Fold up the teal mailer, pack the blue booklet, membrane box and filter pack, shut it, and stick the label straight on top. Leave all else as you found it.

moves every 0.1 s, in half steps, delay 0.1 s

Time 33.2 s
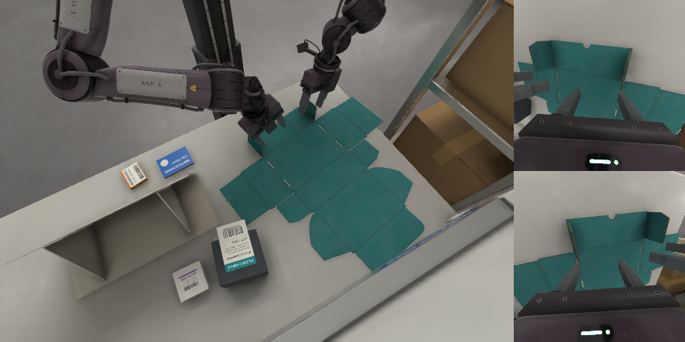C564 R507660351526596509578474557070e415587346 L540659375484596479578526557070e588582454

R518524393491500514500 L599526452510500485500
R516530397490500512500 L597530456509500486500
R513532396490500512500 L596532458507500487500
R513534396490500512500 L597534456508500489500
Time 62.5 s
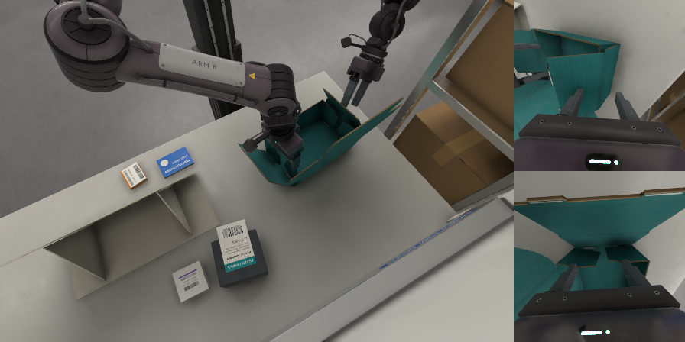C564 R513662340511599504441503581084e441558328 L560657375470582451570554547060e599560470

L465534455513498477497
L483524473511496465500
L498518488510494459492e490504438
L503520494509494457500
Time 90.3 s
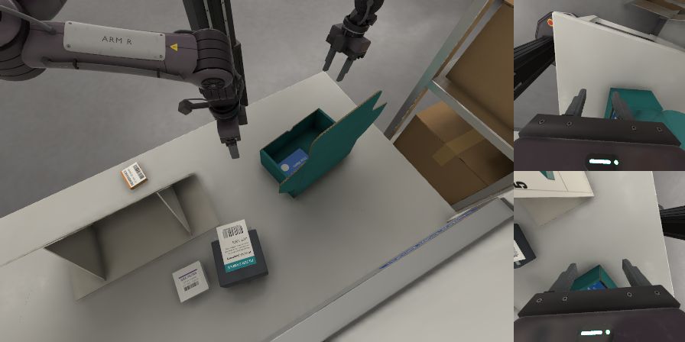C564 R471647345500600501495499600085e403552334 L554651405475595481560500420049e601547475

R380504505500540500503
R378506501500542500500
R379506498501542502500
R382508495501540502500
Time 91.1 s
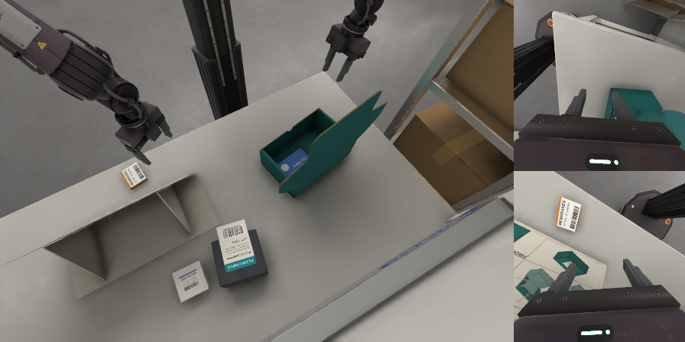C564 R418651343499600501555500584088e368535371 L554651405475595481560500420049e601547475

R383512489500542500500e480472560
R392528489498542501500e488484538
R408538488498538501500e497498511
R446528492498522501500
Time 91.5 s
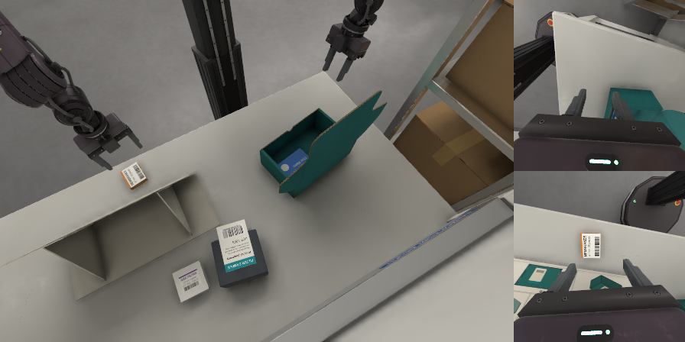C564 R395657340500600500578500563088e365531380 L553651405475595481560500420049e601547475

R484508499
hold
R503496505500500500500
hold
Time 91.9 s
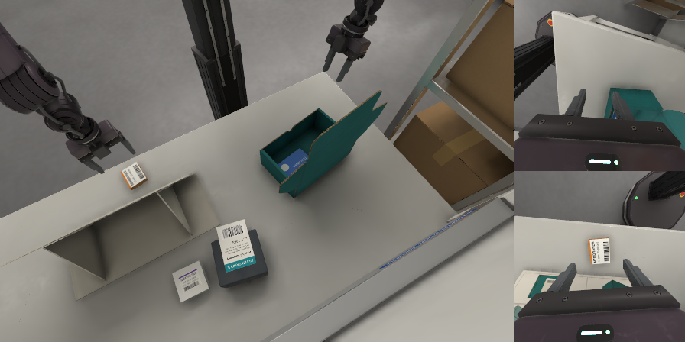C564 R393658339500600500580500560088e365531380 L554651405475595481560500420049e601547475

R499504503
R500528500
R500554500
R502564499
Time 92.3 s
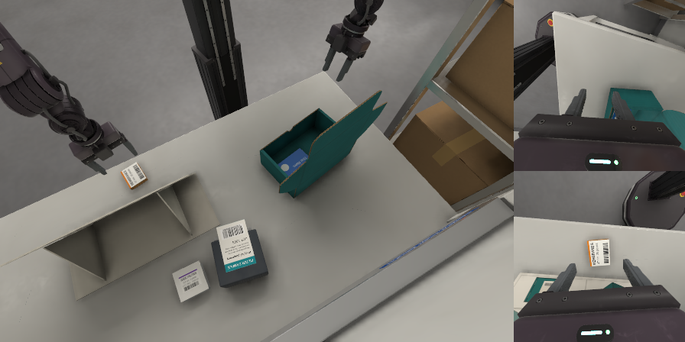C564 R392664339500600500580500560088e366534374 L553651405475595481560500420049e601547475

R503566501500502500492
R501564502
R499560503498500501486
R500544504
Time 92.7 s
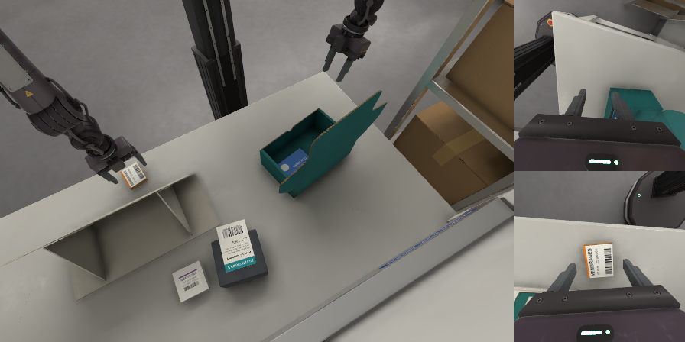C564 R393679339499600500580500560084e372540362 L553651405475595481560500420049e601547475

R500526504
R499510503
R501502502
R501498502
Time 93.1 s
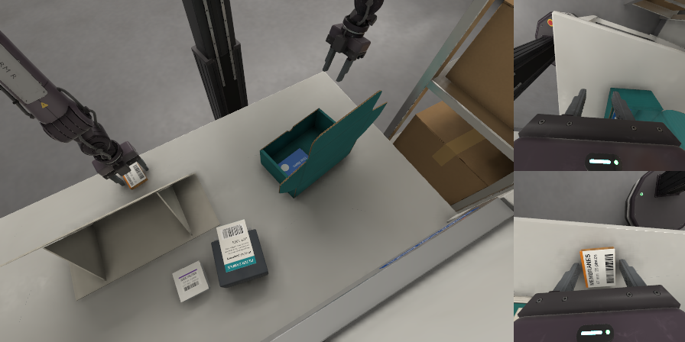C564 R393683339499600500580501560074e374543358 L553651405475595481560500420049e601547475

R499498503500500500460
R501498502500500500460
R501498502499500498460
hold
hold
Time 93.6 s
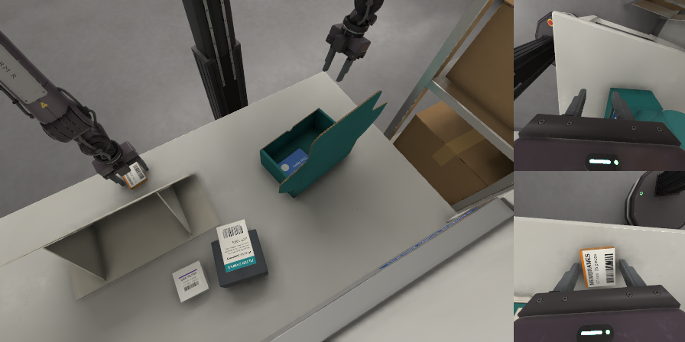C564 R393683339500600500580500560057e374542359 L553651405475595481560500420049e601547475

R499498503500500500460
R499498503500500500490
R501498502500500500490
R501490502500500500490
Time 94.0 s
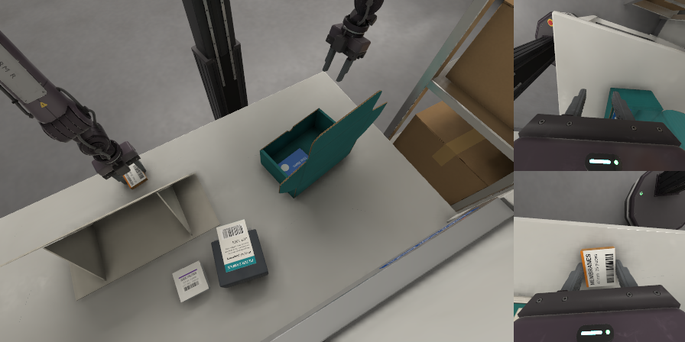C564 R393683339500600500580500560056e374542359 L553651405475595481560500420049e601547475

R501476502
R499460503e485476524 Le501500497
R500444504
R500450504
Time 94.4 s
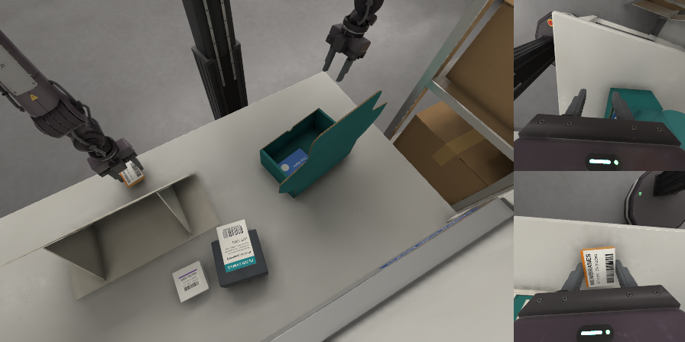C564 R392675339500600500580500560056e371537364 L553651405475595481560500420049e601547475

R501474502
R501494502
hold
hold
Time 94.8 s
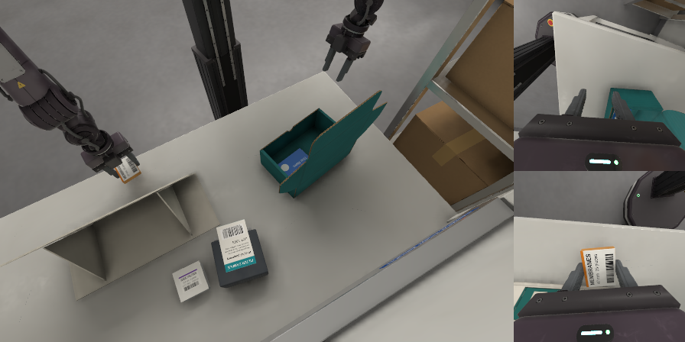C564 R393671339500600500580500560056e370536367 L554651405475595481560500420049e601547475

R553482515500482500500
R605466528500462500500
R628462527501456502500
R629466522503456501500
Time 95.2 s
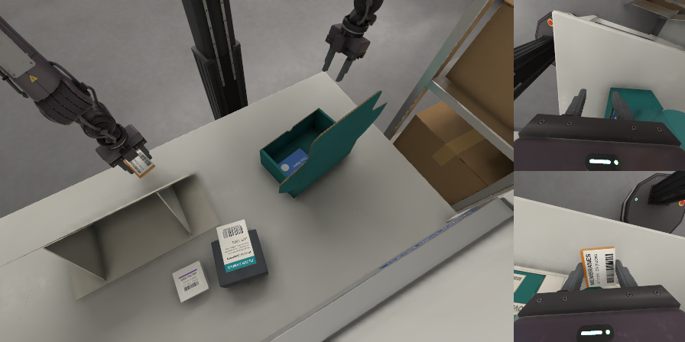C564 R411666343500600500565500576056e371537364 L553651405476595481560500420049e601547475

R630472515502456499500
R630476510502456499500
R629478509502456499500
R627480505501456497500
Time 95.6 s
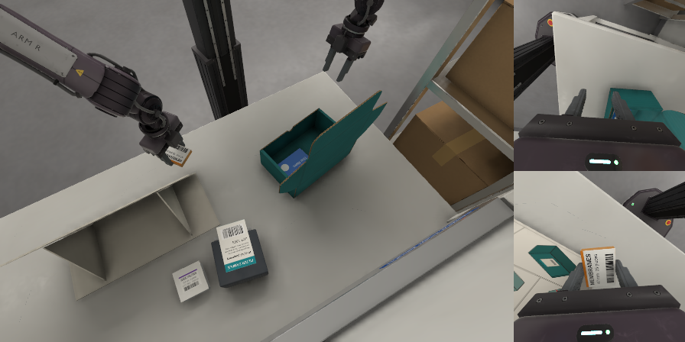C564 R444660345500600502531498595056e381546351 L554651405475595481560500420049e601547475

R631480503499454498500e596542420
R632480501500454500500
R631478496500454500500
R630480497499454498500
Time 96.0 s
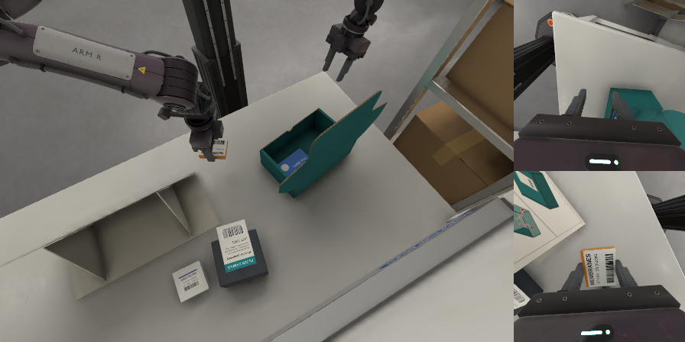C564 R469656345500600502501498600056e403554334 L554651405475595481560500420049e601547475

R630478497497454499500
R628476498497454499500e633508468
R628476498497454499500e631496478
R627480496499454498500e633486491
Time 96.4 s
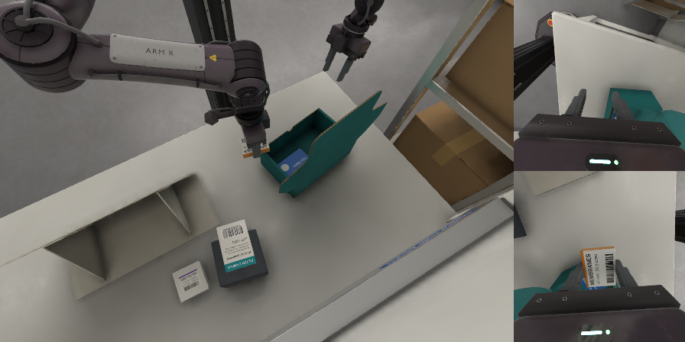C564 R502651343500600501461499592056e432556327 L554651405475595481560500420049e601547475

R622498496499454498500e631484503
R609520497497456499500e617496515
R563552496497472499500
R520578496
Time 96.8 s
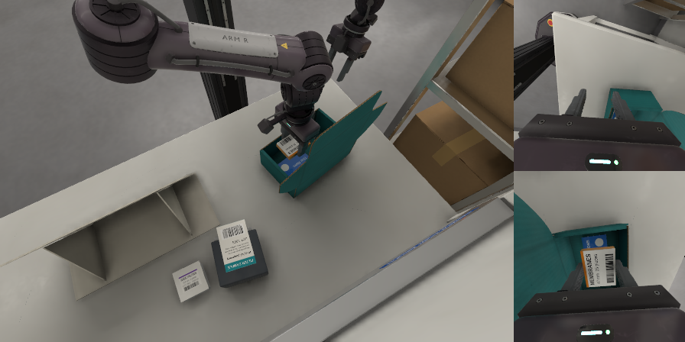C564 R521657342499600500439500579056e456556330 L554651405475595481560500420049e601547475

R500590496
R495588496
R496570497
R496548500
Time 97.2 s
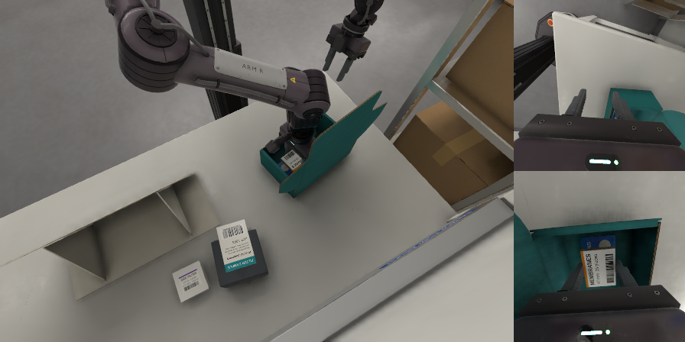C564 R522675342499600500439500579056e460566334 L554651405475595481560500420049e601547475

R498528501
R496516502500500500513
R496506500
hold
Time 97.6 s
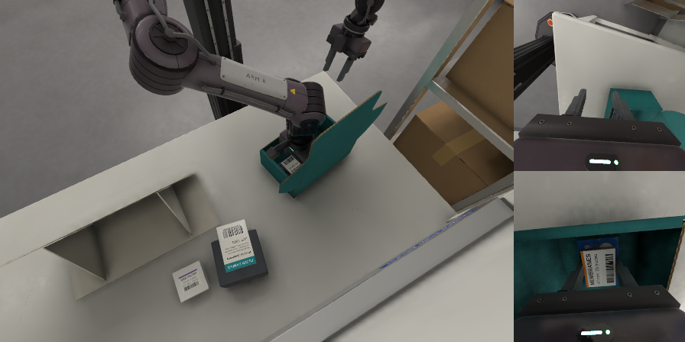C564 R522679342500600500439500579056e460568335 L554651405475595481560500420049e601547475

hold
hold
hold
R498492501
R498452501
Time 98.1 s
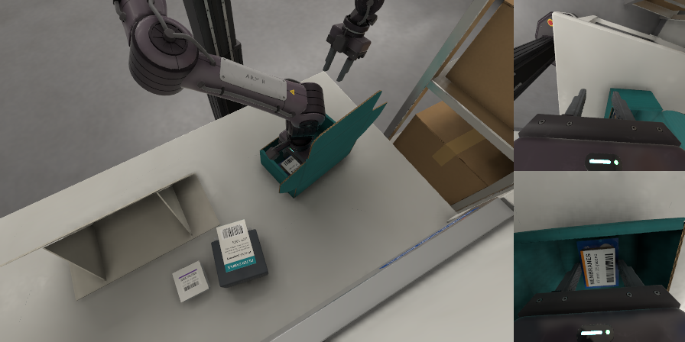C564 R522679341499600500439500579069e460568335 L554651405475595481560500420049e601547475

R497410499
R497392499
R492392502501500497503
R471392502502502492500
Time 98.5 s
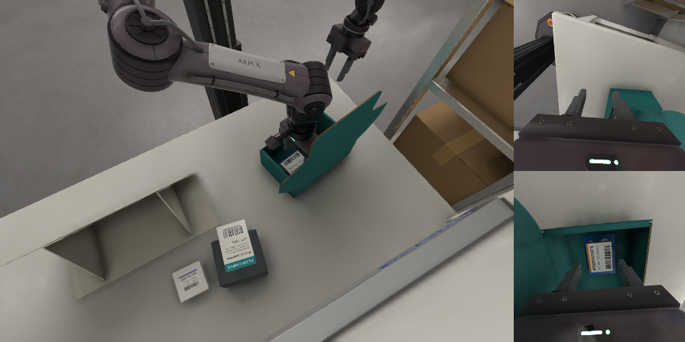C564 R521657341501600499439501579069e454558330 L554651405475595481560500420049e601547475

R450396499506506486506e407448474
R436398491507506483500
R434400483507506483503
R434406469505506484500
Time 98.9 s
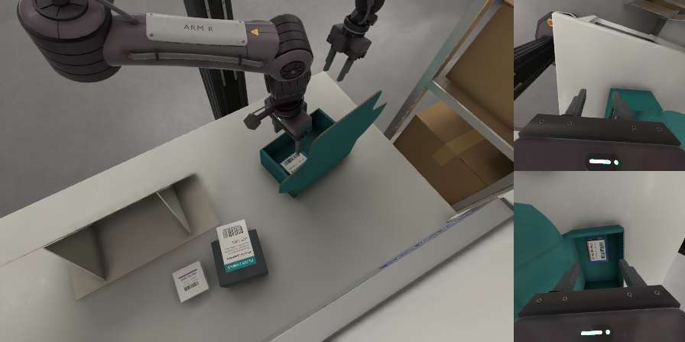C564 R511638340511599502442505582078e430548326 L554651405475595481560500420049e601547475

R433414454506506486503
R433428438507506487500
R436444423506506490503
R441468409503506494500
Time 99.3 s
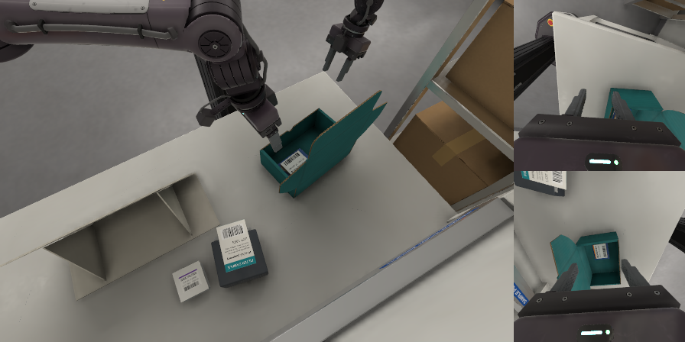C564 R497620328522597505447507585084e407542332 L554651405475595481560500420049e601547475

R445490400503506496503
R448512397504506498500e488496504
R452528396502506499503
R457542401499506503500
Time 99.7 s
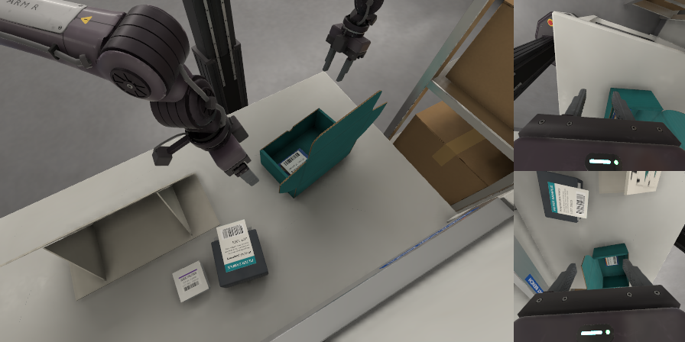C564 R485620305525596507451506587090e402541334 L554651405475595481560500420049e601547475

R457552405498506505503
R453562412498508508500
R450568418497508511503
R445572425498506513500
